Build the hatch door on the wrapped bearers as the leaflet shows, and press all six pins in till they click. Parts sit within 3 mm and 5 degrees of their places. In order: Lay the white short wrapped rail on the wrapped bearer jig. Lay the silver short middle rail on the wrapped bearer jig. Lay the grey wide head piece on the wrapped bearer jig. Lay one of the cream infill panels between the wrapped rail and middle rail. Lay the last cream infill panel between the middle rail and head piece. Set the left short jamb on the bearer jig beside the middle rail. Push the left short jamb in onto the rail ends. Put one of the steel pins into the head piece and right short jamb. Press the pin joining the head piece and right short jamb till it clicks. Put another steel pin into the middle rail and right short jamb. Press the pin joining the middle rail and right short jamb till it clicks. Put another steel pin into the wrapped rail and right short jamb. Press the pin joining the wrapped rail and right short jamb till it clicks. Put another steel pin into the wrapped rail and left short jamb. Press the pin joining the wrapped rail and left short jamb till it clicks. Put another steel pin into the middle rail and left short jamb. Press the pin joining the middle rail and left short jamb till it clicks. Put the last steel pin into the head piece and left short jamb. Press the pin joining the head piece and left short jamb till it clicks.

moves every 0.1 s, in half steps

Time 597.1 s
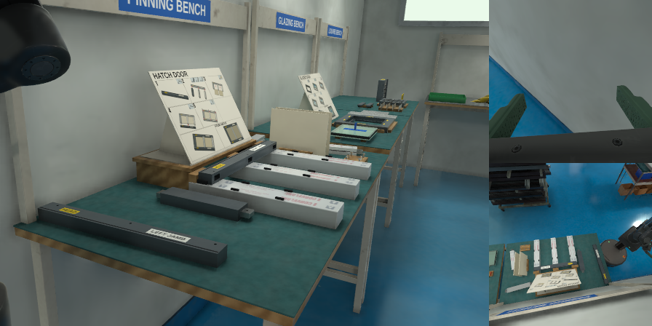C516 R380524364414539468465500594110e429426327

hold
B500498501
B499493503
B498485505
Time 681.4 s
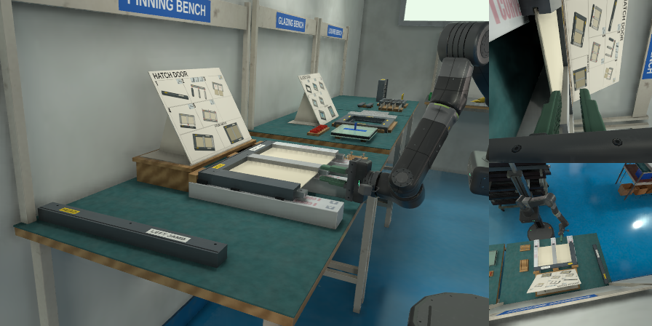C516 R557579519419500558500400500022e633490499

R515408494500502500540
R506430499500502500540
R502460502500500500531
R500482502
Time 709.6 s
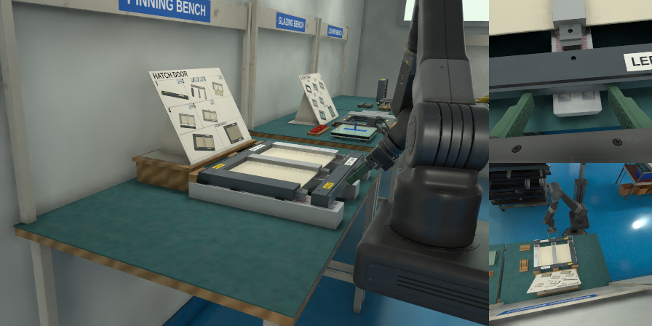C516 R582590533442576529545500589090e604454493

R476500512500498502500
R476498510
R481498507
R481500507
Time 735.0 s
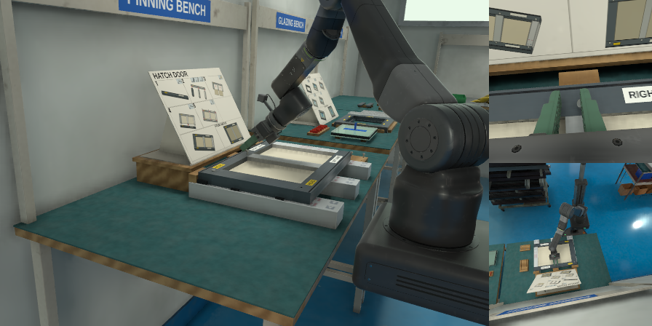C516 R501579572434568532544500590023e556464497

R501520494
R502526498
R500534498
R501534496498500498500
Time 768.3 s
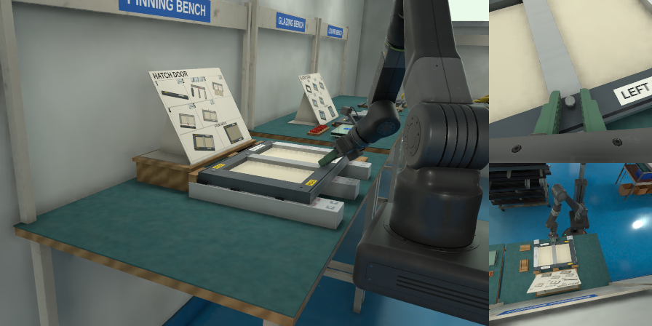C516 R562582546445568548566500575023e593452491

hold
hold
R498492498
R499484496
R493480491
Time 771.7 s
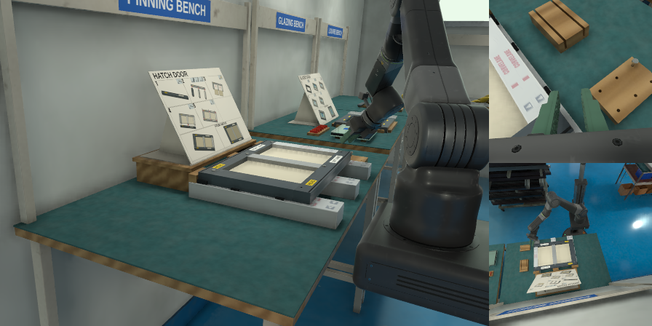C516 R593577602464568563587500549026e598466504

R549522587500516500500
R549524587500516500500
R549524587502516498500
R549526585502516498500
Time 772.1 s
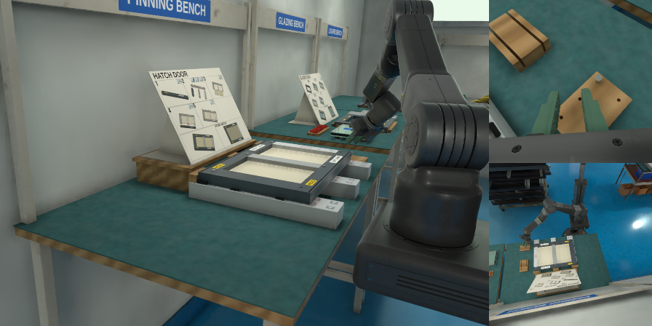C516 R605583624472569567593500538026e600480514

R544528578502514500500
R529532559502510500500
R514534539
R503526519
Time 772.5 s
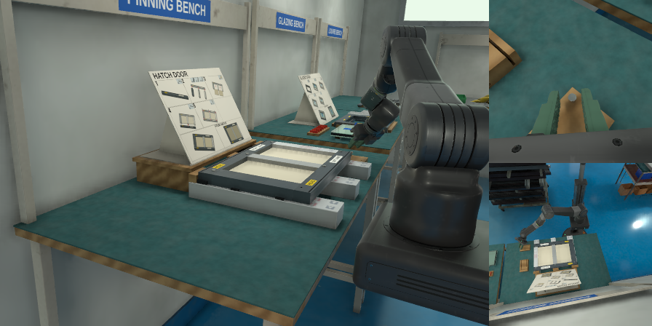C516 R610589635476568569595500533026e602494521

R499518508500502500500
hold
hold
hold
R500504500
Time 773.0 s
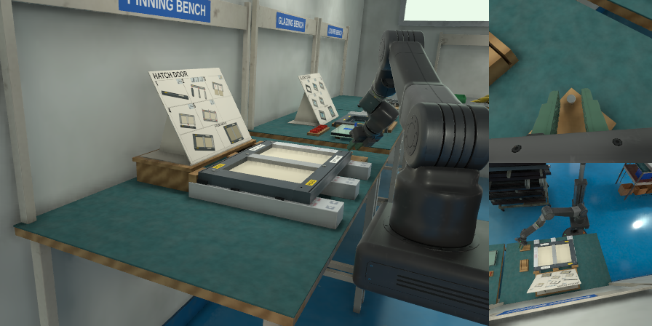C516 R610592637477568569595500532026e601497522

R498508502
R497514504
R497516508502500498500
R497514506
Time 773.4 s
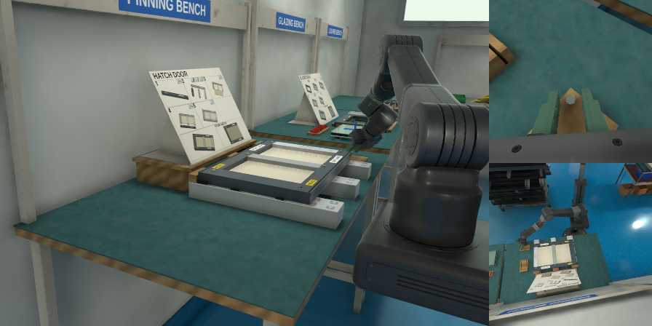C516 R610595638477568569595500532026e601500523

R498510502
hold
hold
R500498498500500500474
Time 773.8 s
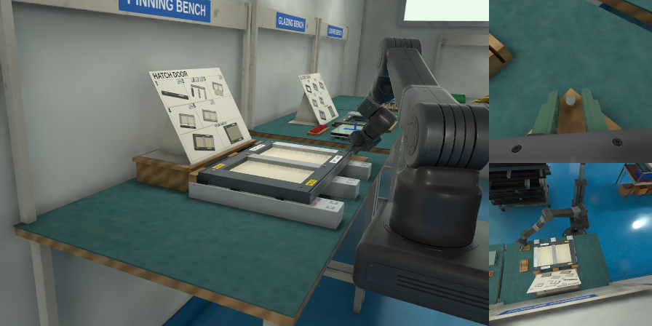C516 R610596639477568570595499532026e601502524

hold
hold
hold
hold
hold
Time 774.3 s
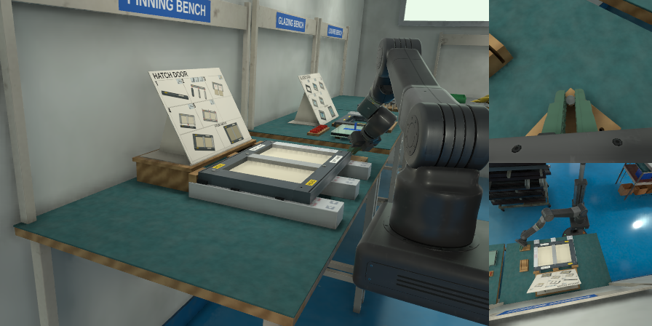C516 R610596639477568569595499532010e601502524

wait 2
R498490498
R498478498
R500458498
R498442498
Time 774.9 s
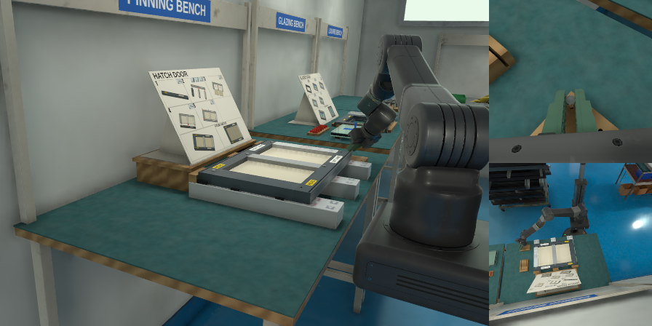C516 R610592639477568569595499532010e601499523

R496424489500498500500
R489418478500496500500
R474438447500490500500
R458466420500482500500
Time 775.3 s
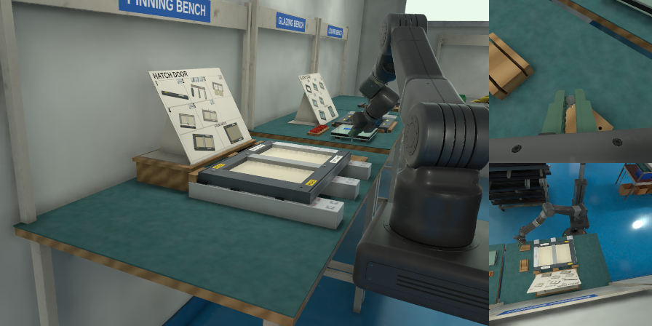C516 R607577633475568569594499535010e599485517

R450480405500480500500
R447484400498478502500
R447486398498478502500
R447488398500478500500
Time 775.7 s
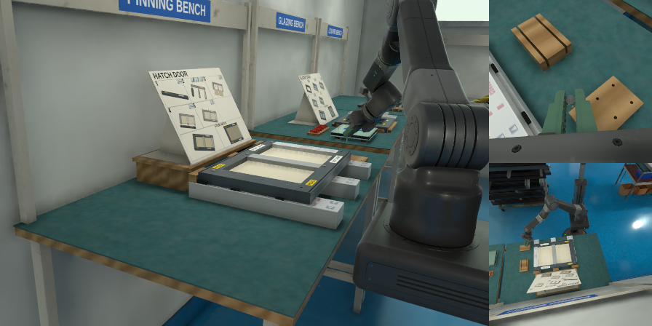C516 R596573613465568564587499549010e598469507

R447488398500478500500
R447488398498478500500
R447490398498478500500
R447490398498478502500
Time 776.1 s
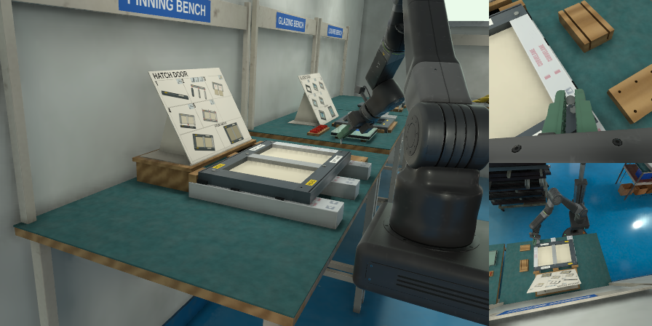C516 R586571594457568559580499560010e596458498

R449492399500478502500
R449492399500476500500
R449494399500478500500
R447496398498478500500
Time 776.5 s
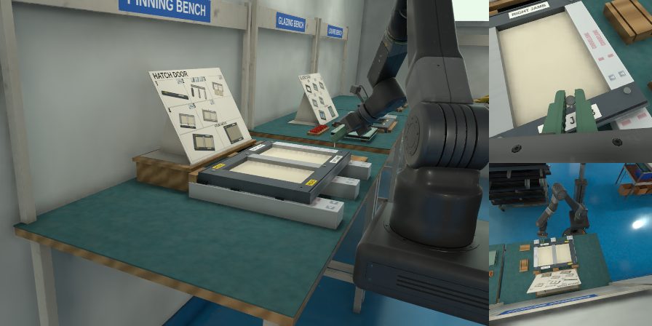C516 R574569570447568550568499573010e594450489

R447498398498478500500
R447498398500478502500
R449498399500478502500
R449500399500478500500
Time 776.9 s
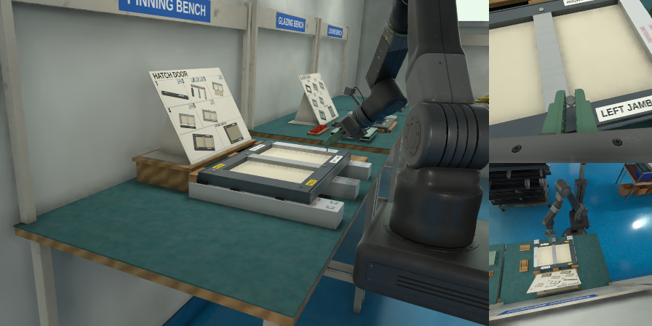C516 R563569548440568541556499583010e591444482

R447500398500476500500
R450502397498476500500
R449504399498478500500
R449504399500478502500
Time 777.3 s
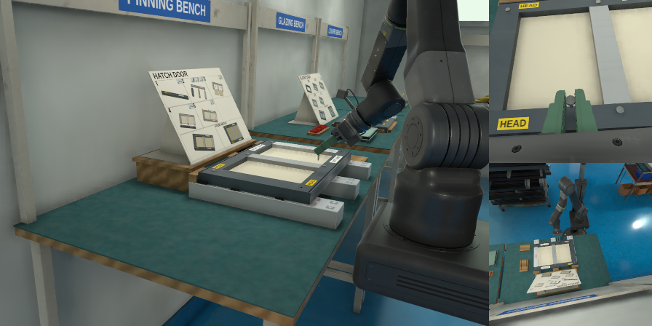C516 R552569526434569531541499591010e587440475

R450504397500478502500
R451504399500478500500
R451506401500480500500
R454510408498480500500
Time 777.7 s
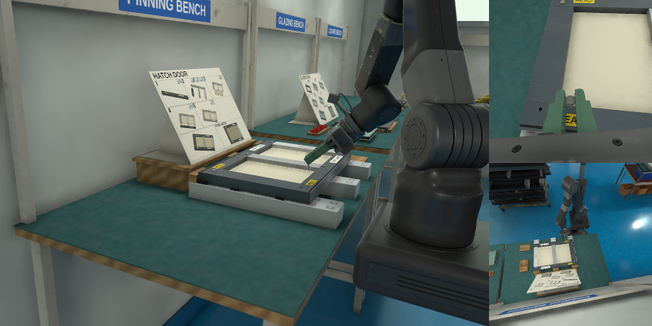C516 R541571505430569520527499596010e582438471

R468518434498486500500
R483526465500492502500
R494526485
R499520496
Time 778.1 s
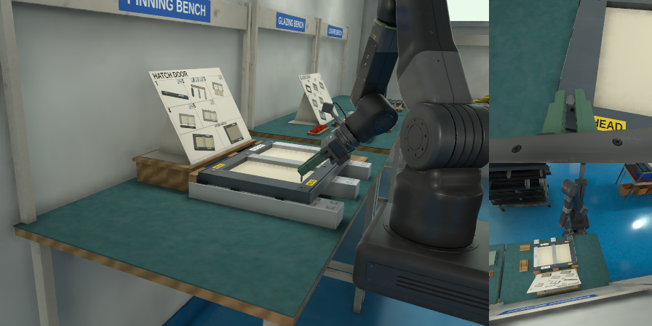C516 R537575495428568515520500598010e579441476

R500510498
hold
hold
R500500498
R502502500
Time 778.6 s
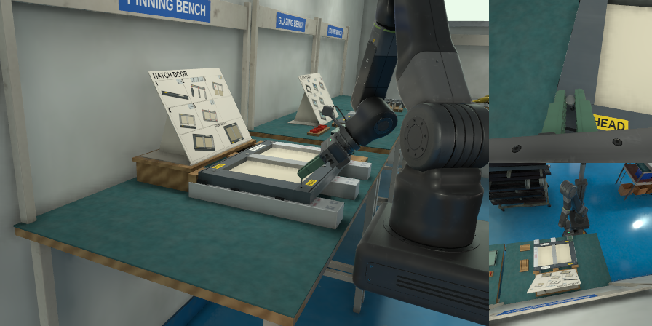C516 R537577495428568515520500598010e579442478

R502506500
R502508498
R500510498
R500514498
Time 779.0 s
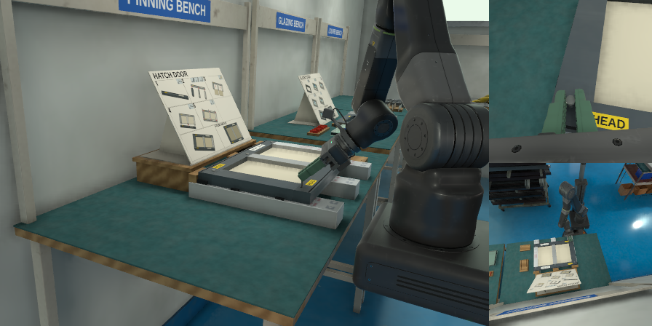C516 R537579495428568515520500598010e580444481

R498516498
R500516498
R500512498
R500510500
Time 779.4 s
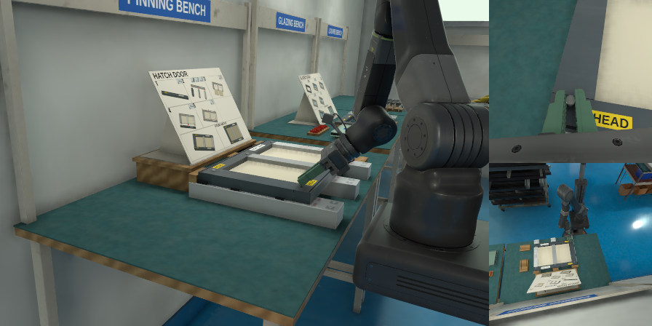C516 R537582495428568515520500598010e580447485

hold
hold
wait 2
R500500498500500500512
hold
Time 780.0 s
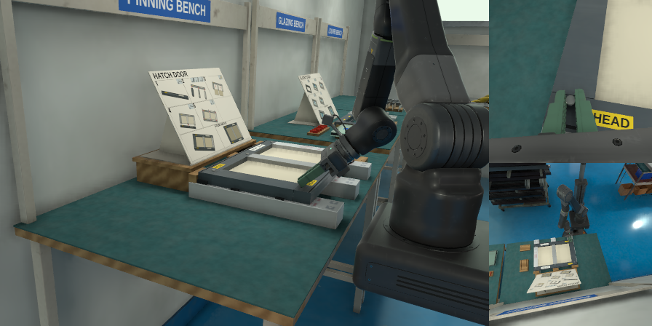C516 R537582495428568515520500598010e580448486

hold
hold
hold
R500494498
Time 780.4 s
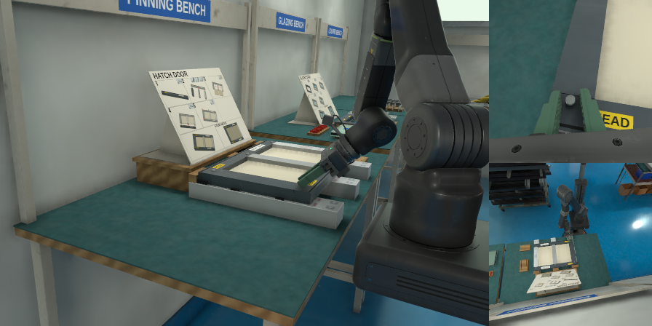C516 R537582495428568515520500598022e580448486

R498486498
R497480493
R496480487500500498500
R495490481
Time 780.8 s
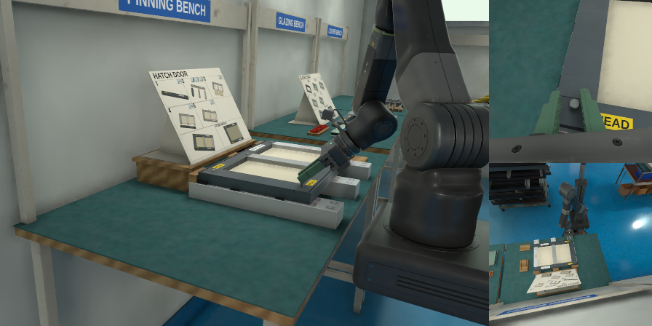C516 R537578494429568515520500598022e579444481

R495502479
R496512485
R499518494
R500524498
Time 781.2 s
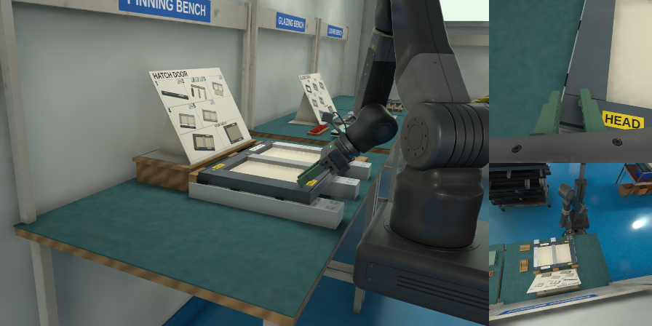C516 R537580492428568515520499598022e579445483

R500528500
R498528500
R498522500
R498522498
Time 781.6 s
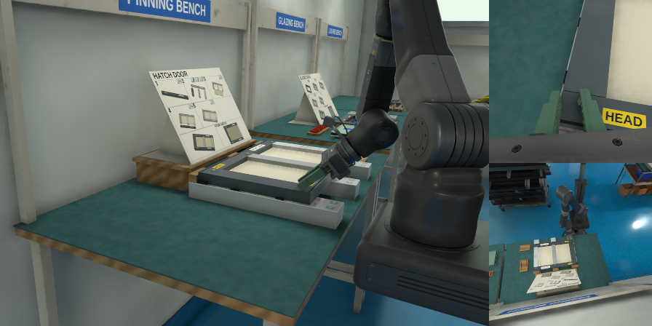C516 R537582492427567516520498598022e580449487

R496524499
hold
hold
R496510499
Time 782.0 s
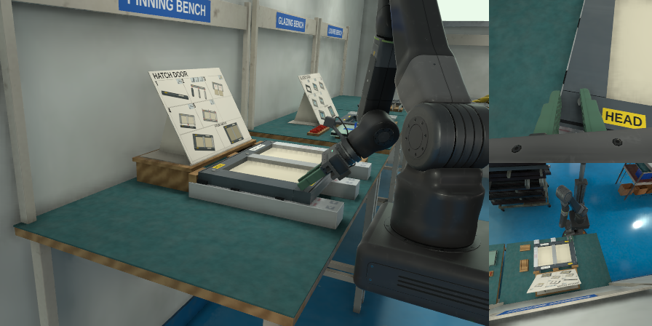C516 R537582492427566516520498598022e580449488

R496492499
R498462498
R509430493498500498540
R526416490500500498540
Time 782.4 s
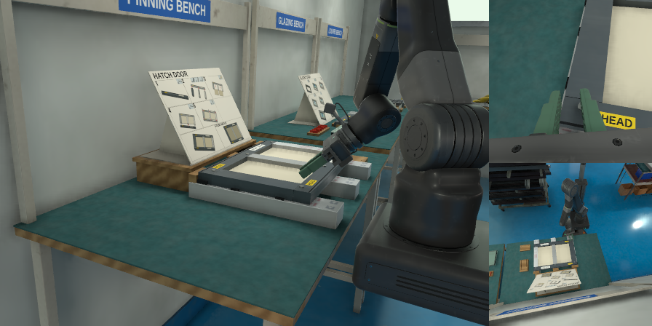C516 R538572491428568515520499598022e580440474

R538414490500500500540
R544416491498500500540
R544418491498500500540
R542424491500500500540
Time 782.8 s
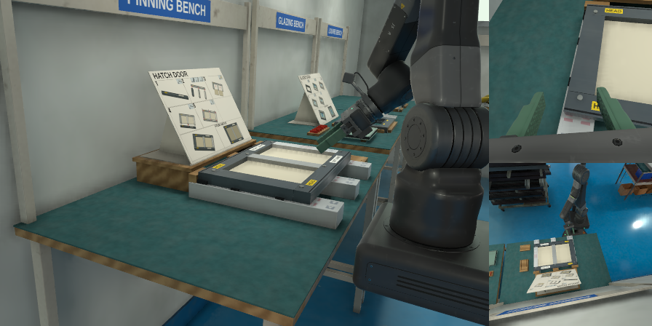C516 R548554489429568515520500598062e586429446

R540432490500500500540
R530450493500500500540
R517468497500500500539
R506486499
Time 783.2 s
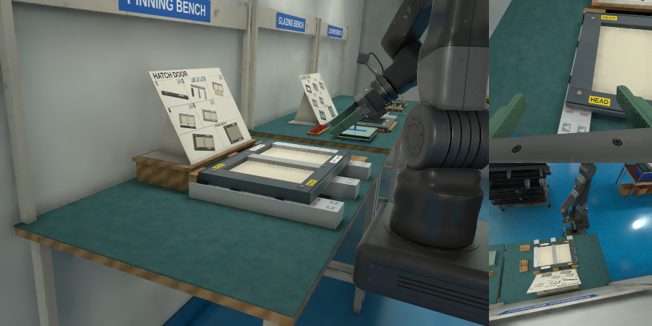C516 R553545488429568515520500598110e588426428

hold
R498500500
hold
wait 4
R498502502
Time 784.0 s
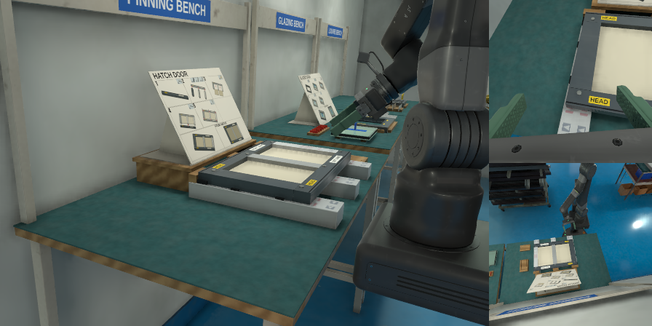C516 R553544488429568515520500598110e588426427

hold
hold
hold
hold
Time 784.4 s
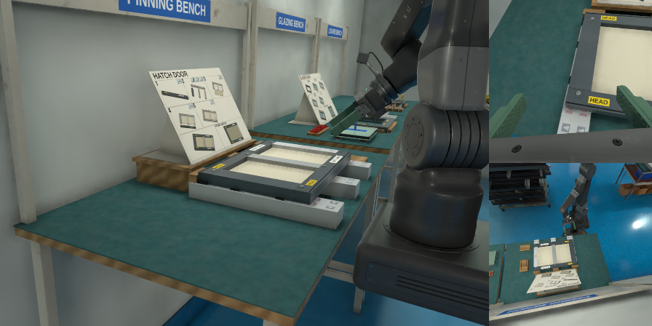C516 R553545488429568515520500598110e588426428

hold
hold
hold
hold
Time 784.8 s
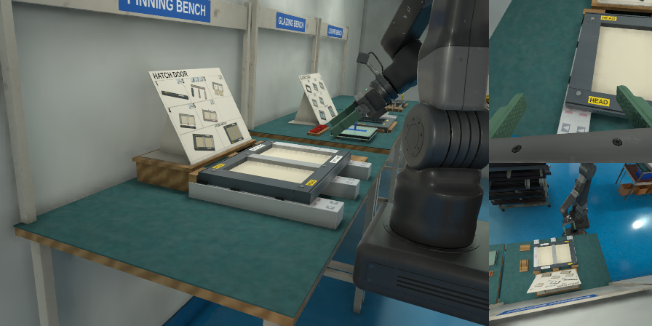C516 R553545488429568515520500598110e588426428

hold
hold
hold
hold
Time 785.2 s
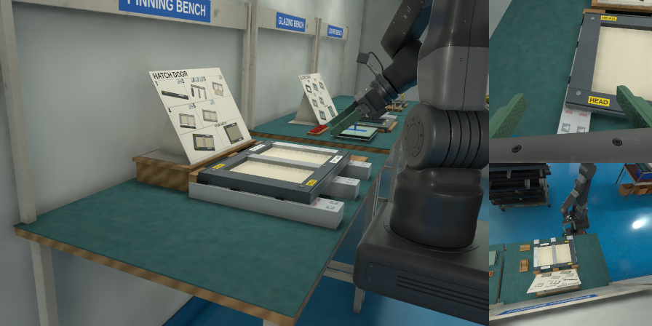C516 R553545488429568515520500598110e588426428

done
